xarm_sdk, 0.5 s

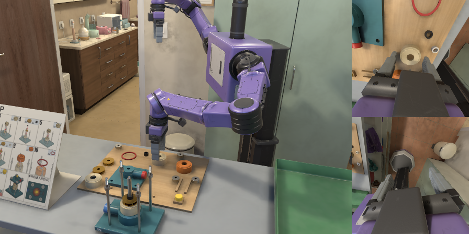R 360 -225 399, 0 0 -100, 0 -100 0, 94. L 417 258 55, 0 0 -100, -40 -92 0, 68. Base. Camera 552 1303 676, -17 -90 -41, -98 18 3
right.set_servo_cartesian([359.9, -224.7, 398.8, -180.0, 0.0, 0.0])
right.set_gripper_position(850)
left.set_servo_cartesian([417.2, 257.9, 55.2, -179.9, -0.1, -23.7])
left.set_gripper_position(615)
base.move(0.0, 0.0, 0.0)

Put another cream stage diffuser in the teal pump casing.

left.set_servo_cartesian([415.6, 257.5, 32.5, -179.9, -0.1, -23.7])
